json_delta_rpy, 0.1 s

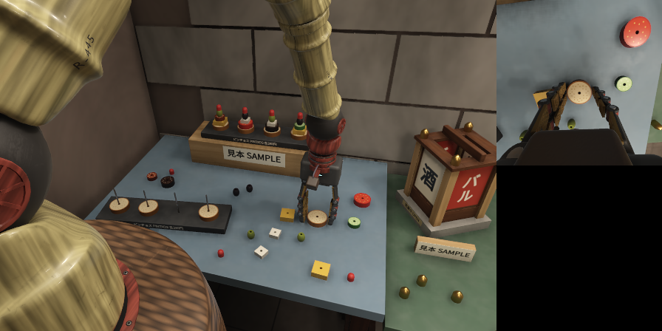R 628 -166 21, 0 0 -100, 0 -100 0, 58. Base. Camera -76 -282 685, 75 32 -58, 36 -93 -5

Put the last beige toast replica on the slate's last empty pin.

{"arm": {"grip": 0.36}}
